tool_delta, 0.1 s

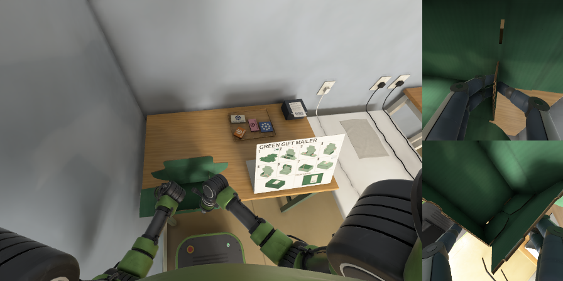R 0 925 236, 8 94 34, 48 -34 81, 109, tips 0 -63 147, 12 66 147, -12 60 148. L -199 979 286, 9 93 34, -99 12 -7, 0, tips 0 13 140, 12 -1 143, -12 0 143. Base. Camera 1023, 0 86 51, 100 0 0

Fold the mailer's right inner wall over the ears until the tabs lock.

R503499502501500500502t500497499i500497501m500504499 L508502510500502500500t500482493i500516491m500515492 B500500500
